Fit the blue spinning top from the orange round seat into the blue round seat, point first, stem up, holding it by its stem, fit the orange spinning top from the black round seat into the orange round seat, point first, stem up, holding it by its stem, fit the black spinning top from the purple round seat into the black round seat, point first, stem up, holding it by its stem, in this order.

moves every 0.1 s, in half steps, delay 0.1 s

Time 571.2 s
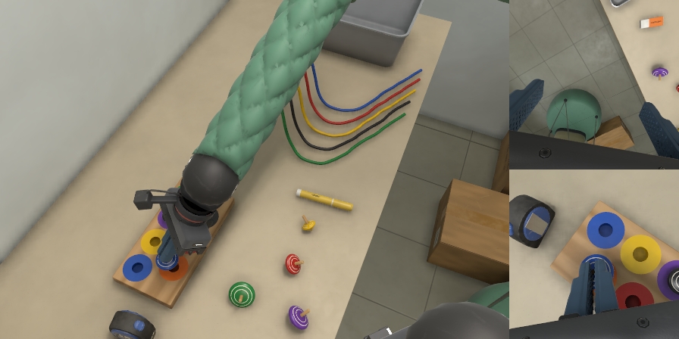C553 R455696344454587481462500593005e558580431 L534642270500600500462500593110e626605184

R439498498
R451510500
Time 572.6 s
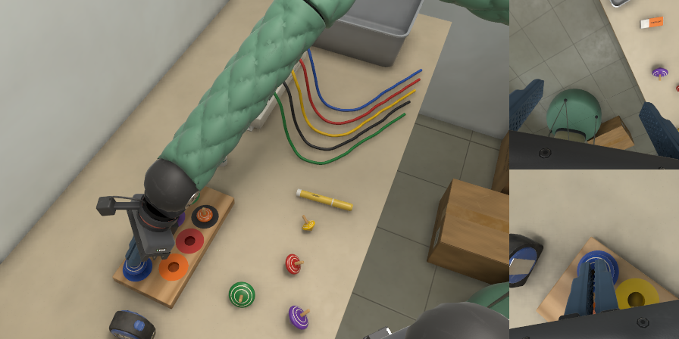C553 R440701344454587481462500593005e553589424 L534642270500600500462500593110e626605184

hold
hold
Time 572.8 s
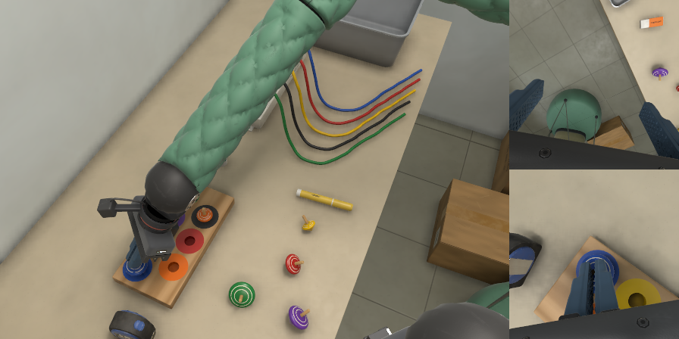C553 R440703344454587481462500593005e553589423 L534642270500600500462500593110e626605184

R503500501
hold
R502500499501500502529
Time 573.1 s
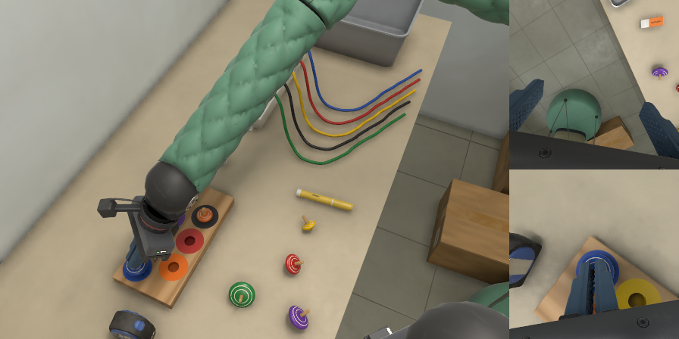C553 R440703344454587481462500593005e553589423 L534642270500600500462500593110e626605184

hold
hold
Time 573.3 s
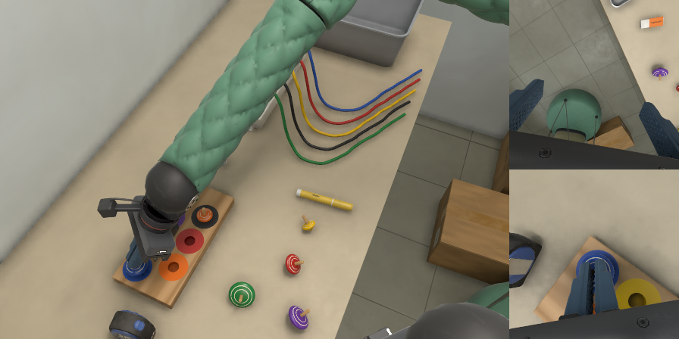C553 R440703344454587481462500593005e553589422 L534642270500600500462500593110e626605184

hold
R504482500
